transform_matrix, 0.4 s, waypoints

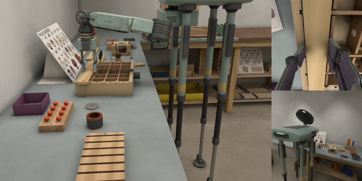R 606 262 89, 0 8 -100, -100 6 1, 43. Base. Camera 422 1468 455, -4 -93 -38, -100 4 -1
matrix: -0.056 -0.998 -0.004 0.606 -0.995 0.056 0.078 0.262 -0.077 0.008 -0.997 0.089; gripper: 0.043
base: 0.000 0.000 0.000

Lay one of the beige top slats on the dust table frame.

matrix: -0.048 -0.999 -0.004 0.605 -0.996 0.047 0.078 0.263 -0.078 0.008 -0.997 0.101; gripper: 0.034
